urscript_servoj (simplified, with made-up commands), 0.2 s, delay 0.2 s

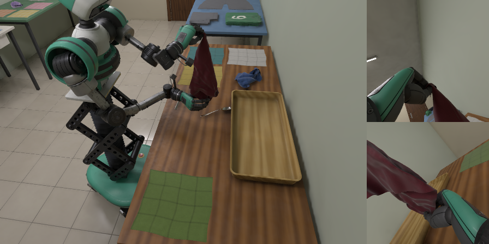R joints 22 -1 -52 79 108 72 -6, 568 11 916, 96 27 -10, 27 -96 0, 0, tips 15 45 122, 20 55 125, 4 53 123, -13 51 122, -28 52 109. L joints 67 -19 -55 69 103 115 -129, 534 8 1253, 47 80 -38, -20 -32 -93, 0, tips 18 -51 120, 16 -61 126, 5 -48 122, -13 -49 122, -27 -51 110. Torso joints 293. Base. Camera 626 -1031 1680, -13 74 -66, 99 15 -3
right: servoj([0.3848, -0.0220, -0.9001, 1.3805, 1.8882, 1.2590, -0.1114])
right: rq_move(255)
right: set_thumb([0.015, 0.045, 0.122])
right: set_index([0.020, 0.055, 0.125])
right: set_middle([0.004, 0.053, 0.123])
right: set_ring([-0.013, 0.051, 0.122])
right: set_little([-0.028, 0.052, 0.109])
left: servoj([1.1745, -0.3291, -0.9656, 1.2009, 1.8028, 2.0125, -2.2451])
left: rq_move(255)
left: set_thumb([0.018, -0.051, 0.120])
left: set_index([0.016, -0.061, 0.126])
left: set_middle([0.005, -0.048, 0.122])
left: set_ring([-0.013, -0.049, 0.122])
left: set_little([-0.027, -0.051, 0.110])
set_torso([0.293])
set_base([0.000, 0.000, 0.0000])

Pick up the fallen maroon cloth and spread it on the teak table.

right: servoj([0.3805, 0.0005, -0.9003, 1.4044, 1.8856, 1.2554, -0.1391])
right: set_thumb([0.018, 0.065, 0.112])
right: set_index([0.020, 0.041, 0.119])
right: set_middle([0.004, 0.049, 0.121])
right: set_ring([-0.013, 0.050, 0.122])
right: set_little([-0.028, 0.053, 0.109])
left: servoj([1.1569, -0.2949, -0.9717, 1.2607, 1.8144, 1.9986, -2.2563])
left: rq_move(254)
left: set_thumb([0.019, -0.070, 0.109])
left: set_index([0.019, -0.038, 0.117])
left: set_middle([0.004, -0.045, 0.121])
